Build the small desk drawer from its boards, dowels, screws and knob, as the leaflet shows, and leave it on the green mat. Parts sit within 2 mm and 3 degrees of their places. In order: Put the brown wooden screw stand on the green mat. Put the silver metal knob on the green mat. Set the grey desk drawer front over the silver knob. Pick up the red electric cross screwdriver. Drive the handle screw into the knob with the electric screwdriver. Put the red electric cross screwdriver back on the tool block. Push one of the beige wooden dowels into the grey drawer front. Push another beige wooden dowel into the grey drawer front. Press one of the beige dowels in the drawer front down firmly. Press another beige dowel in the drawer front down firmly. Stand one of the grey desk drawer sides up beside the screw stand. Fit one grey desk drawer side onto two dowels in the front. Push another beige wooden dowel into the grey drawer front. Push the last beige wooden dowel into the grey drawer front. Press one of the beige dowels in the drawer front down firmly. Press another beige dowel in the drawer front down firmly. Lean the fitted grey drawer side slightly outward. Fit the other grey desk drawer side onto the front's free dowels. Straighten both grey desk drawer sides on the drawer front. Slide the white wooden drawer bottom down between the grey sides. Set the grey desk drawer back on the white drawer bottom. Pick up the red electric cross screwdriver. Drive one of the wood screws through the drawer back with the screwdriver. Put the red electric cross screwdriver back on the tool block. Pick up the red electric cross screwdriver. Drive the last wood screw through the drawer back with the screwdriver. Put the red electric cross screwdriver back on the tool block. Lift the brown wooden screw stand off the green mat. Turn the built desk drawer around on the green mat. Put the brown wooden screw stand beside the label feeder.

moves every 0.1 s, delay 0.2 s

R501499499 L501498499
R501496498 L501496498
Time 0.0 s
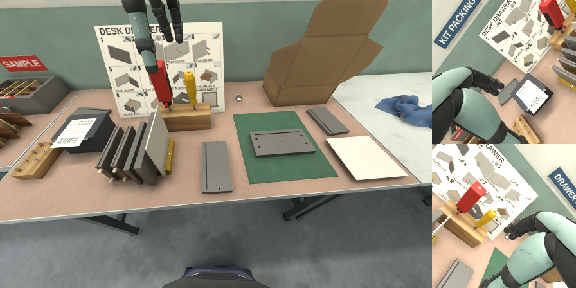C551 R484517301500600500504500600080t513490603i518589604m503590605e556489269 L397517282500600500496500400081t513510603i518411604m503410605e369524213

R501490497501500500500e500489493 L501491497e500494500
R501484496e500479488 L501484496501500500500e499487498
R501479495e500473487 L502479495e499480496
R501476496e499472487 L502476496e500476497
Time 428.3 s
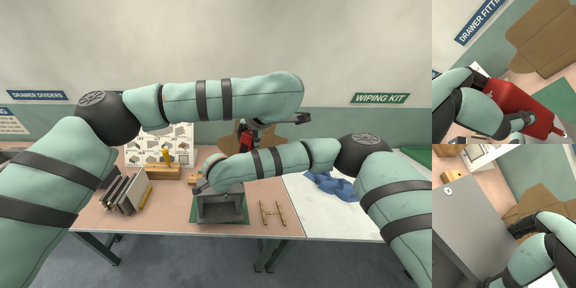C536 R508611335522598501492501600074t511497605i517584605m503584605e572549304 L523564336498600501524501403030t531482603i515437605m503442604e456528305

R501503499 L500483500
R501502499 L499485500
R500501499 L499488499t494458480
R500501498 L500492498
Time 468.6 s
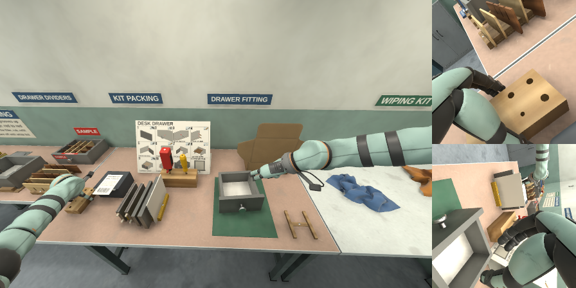C536 R542603338496587548400501490040t513513605i517565605m503565605e609523278 L342654350505597523600496494076t513505605i517417606m503416606e386594268

L501482499
L502471497
L502461494t499499500e486487490
L503456491
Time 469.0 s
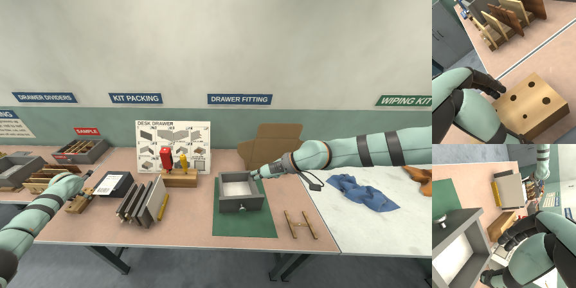C536 R542603338496587548400501490040t513513605i517565605m503565605e609523278 L342651350505597523600496494073t513504605i517418606m503418606e385594267

L504455488
L505458487
L505462488
L504469490
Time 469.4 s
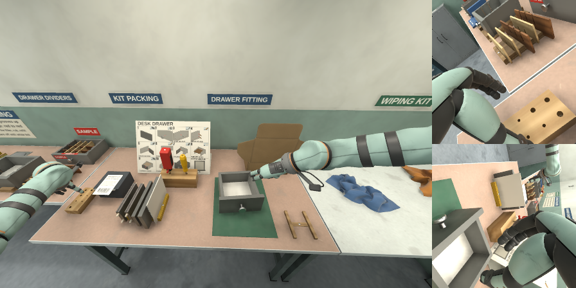C536 R542604338496587548400501490040t513513605i517565605m503565605e609523278 L343633347505597523600497494072t512503605i517418606m503418606e378588261

L502477493
L501485495
hold
hold
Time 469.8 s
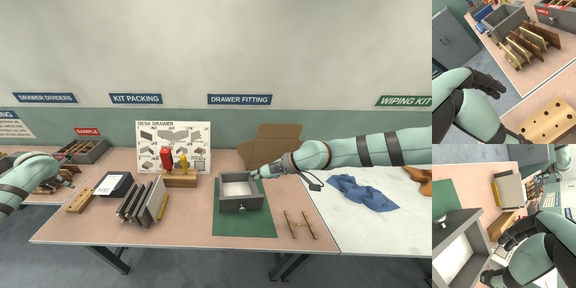C536 R542604338496587548400501490040t513513605i517565605m503565605e609523278 L344620343505597523600496494072t512503605i517418606m503418606e374584257

L501498499
hold
hold
hold
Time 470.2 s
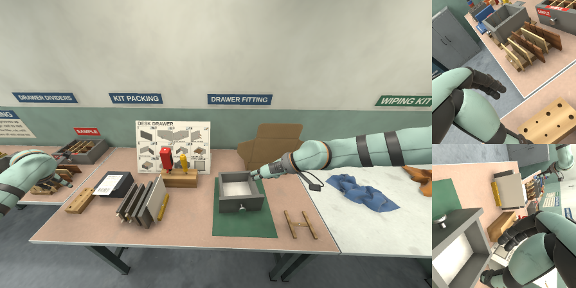C536 R542604338496587548400501490040t513513605i517565605m503565605e609523278 L344619343505597523600496494072t512503605i517418606m503418606e374583256

hold
hold
hold
hold
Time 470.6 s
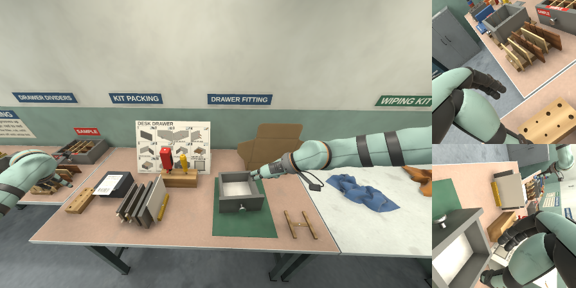C536 R542604338496587548400501490040t513513605i517565605m503565605e609523278 L344619343505597523600496494072t512503605i517418606m503418606e374583256

hold
hold
hold
hold
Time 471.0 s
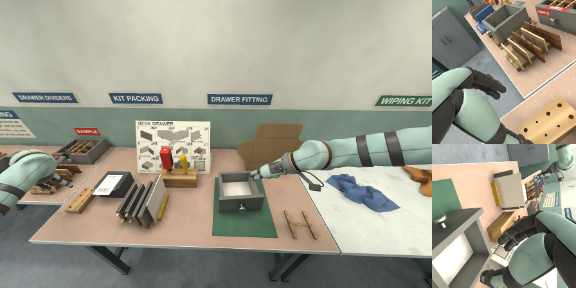C536 R542604338496587548400501490040t513513605i517565605m503565605e609523278 L344619343505597523600496494072t512503605i517418606m503418606e374583256

done
